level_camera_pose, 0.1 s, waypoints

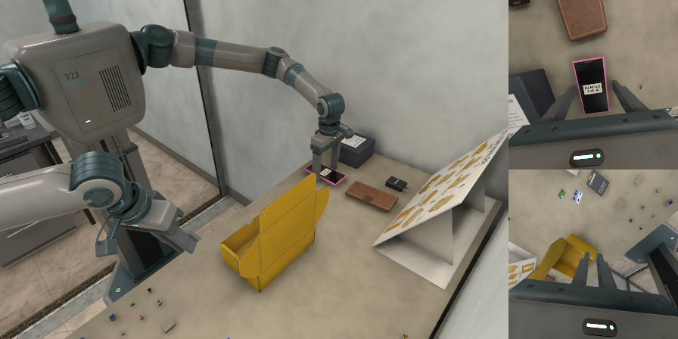R -191 516 435, 27 93 26, -92 17 36, 19. L 206 693 894, 0 100 0, -74 0 -67, 92. Base. Camera 715, -5 60 80, 100 8 0
R452629359527593526408517536019 L551673473500600500426500433092 B500500500

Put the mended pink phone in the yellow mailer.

R452629359527593526408517535019 L552673474499600500426499433062
